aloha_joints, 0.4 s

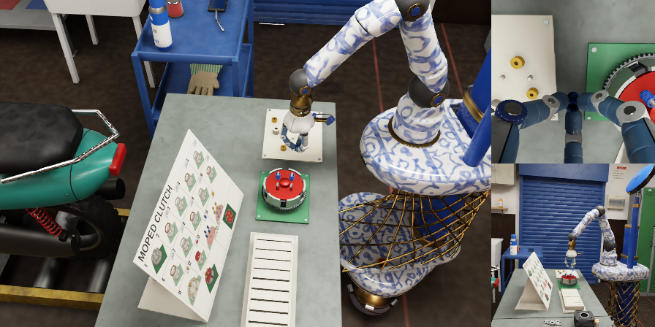R joints -8 19 -8 121 3 40 -48, 439 3 116, 0 -1 -100, 70 72 -1, 9, tips 0 -14 146, 11 7 146, -9 6 146. Torso joints 507. Base. Camera 735 972 1212, -9 -64 -76, -99 15 -1
[-0.138, 0.338, -0.142, 2.113, 0.059, 0.699, -0.841, 0.07, 0.000, -0.014, 0.146, 0.011, 0.007, 0.146, -0.009, 0.006, 0.146, 0.507, 0.000, 0.000, 0.000]

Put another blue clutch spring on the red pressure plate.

[-0.277, 0.401, -0.059, 1.945, 0.027, 0.799, -0.758, 0.00, 0.000, -0.006, 0.142, 0.002, 0.001, 0.141, -0.002, 0.001, 0.141, 0.507, 0.000, 0.000, 0.000]
